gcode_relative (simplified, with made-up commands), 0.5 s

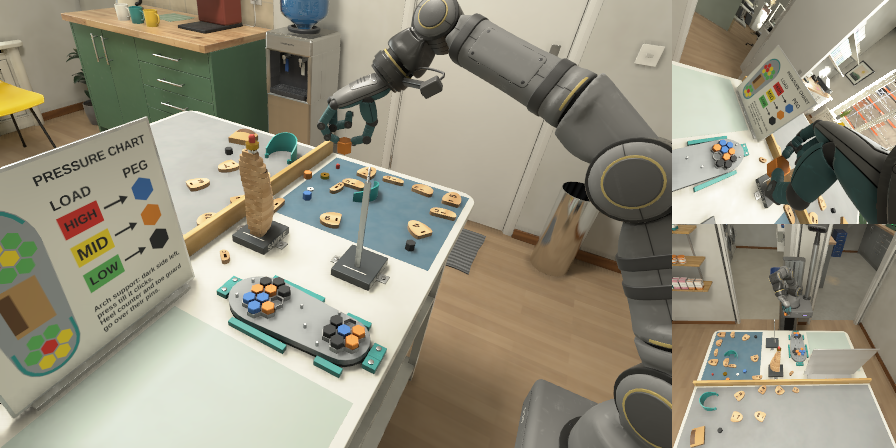R 568 -107 322, 6 4 -100, 86 50 7, 9, tips 14 24 91, 15 53 92, 5 38 53. Base. Camera 301 435 596, 36 -73 -58, -87 -49 7

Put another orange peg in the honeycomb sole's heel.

G91 G1 X-10.2 Y11.6 Z-28.2 A0.0 B0.0 C0.0 S0.0
